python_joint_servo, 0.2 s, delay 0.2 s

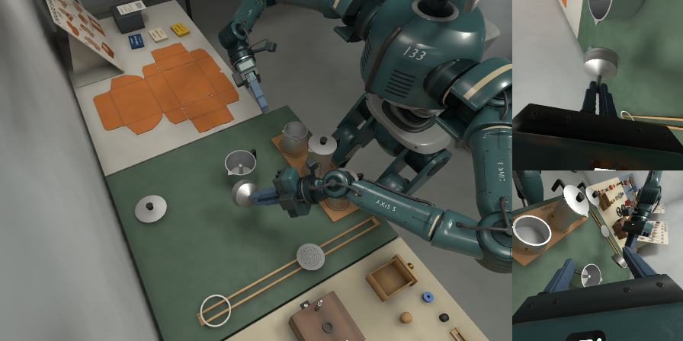R joints 66 65 -68 114 -54 57 -127, 400 -123 1012, -3 84 -55, 34 52 78, 88. L joints 83 52 -102 116 27 -32 132, 531 97 946, 68 -52 -52, -18 58 -80, 7. Torso joints 383. Base. Camera 733 475 1674, -26 -51 -82, -89 46 0
right.servo_j([1.157, 1.138, -1.186, 1.998, -0.936, 0.989, -2.212])
right.gripper.move(0.088)
left.servo_j([1.455, 0.908, -1.786, 2.028, 0.472, -0.555, 2.308])
left.gripper.move(0.007)
torso.move(0.383)
base.move(0.000, 0.000, 0.000)

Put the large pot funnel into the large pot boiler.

right.servo_j([0.834, 0.992, -1.094, 1.918, -0.547, 0.769, -2.432])
left.servo_j([0.973, 1.117, -1.419, 2.359, 0.050, -0.411, 2.835])
left.gripper.move(0.000)
